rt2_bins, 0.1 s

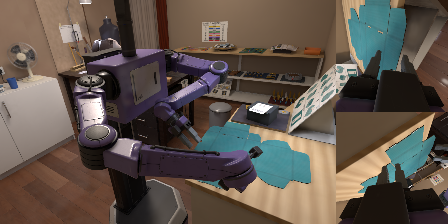R 556 -159 69, -20 60 -77, -93 13 35, 19. L 344 15 37, 72 2 -69, -69 -2 -72, 50. Base. Camera 678 -673 573, -50 75 -44, 85 53 -7

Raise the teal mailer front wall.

0 128 127 129 135 138 111 190 128 128 128 128 128 128 120 128 128 128
